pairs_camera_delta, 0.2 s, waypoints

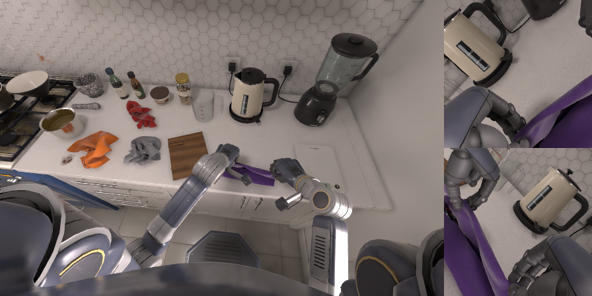R 199 99 631, -7 32 94, -28 -91 29, 0, tips 16 46 122, 21 59 125, 4 58 124, -13 55 121, -28 57 109. L 38 60 674, 6 43 90, -43 83 -37, 0, tips 15 -42 123, 23 -53 124, 6 -53 124, -10 -43 56, -22 -42 51. Base. Head 6 57. Camera 1095, 0 -54 -84

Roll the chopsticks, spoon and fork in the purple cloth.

R: position x=-3 y=+11 z=+0 rotation rx=+0.9 ry=-0.4 rz=+0.3 grip=+1 thumb thumb_x=+1 thumb_y=+8 thumb_z=-3 index index_x=+0 index_y=-8 index_z=-2 middle middle_x=+0 middle_y=-1 middle_z=+0 ring ring_x=+0 ring_y=+0 ring_z=+0 little little_x=+0 little_y=+0 little_z=+0 | L: position x=-1 y=+7 z=-3 rotation rx=+1.9 ry=+0.8 rz=-0.5 thumb thumb_x=+1 thumb_y=-12 thumb_z=-5 index index_x=-1 index_y=+7 index_z=-3 middle middle_x=-1 middle_y=+5 middle_z=-3 ring ring_x=+0 ring_y=+0 ring_z=+0 little little_x=+1 little_y=+1 little_z=+0 | base forward=+0 left=+0 turn_left=+0.0
